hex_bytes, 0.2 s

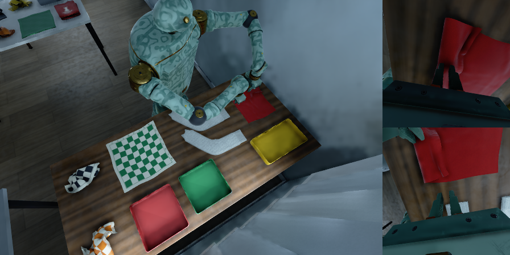R 275 919 614, 13 97 18, 49 9 -87, 16. L 387 957 731, 0 100 -1, 50 -1 -86, 13. Base. Camera 1005, 0 91 42, 100 0 0

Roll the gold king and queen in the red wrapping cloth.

800800800800800800DAA80378E802800800800E10800800800
